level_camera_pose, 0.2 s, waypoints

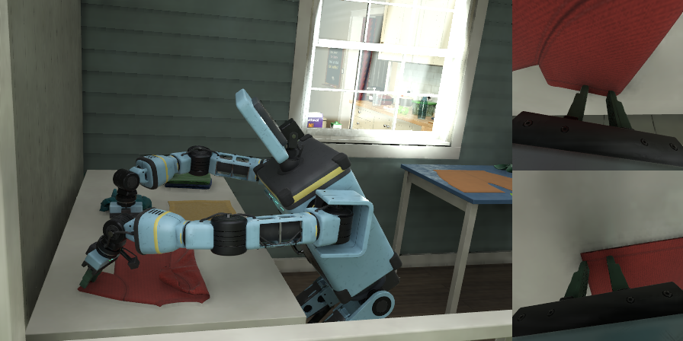R -416 700 1600, 0 100 -1, 97 0 24, 31. L -433 697 1255, -47 87 14, -30 0 -96, 31. Base. Camera 1514, 2 26 97, 100 -8 0
R396675650500600499597500524031 L392674564453587514470500404031 B500500500

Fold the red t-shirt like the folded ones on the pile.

R396676650500600499597500524028 L392675564453587514471500404031
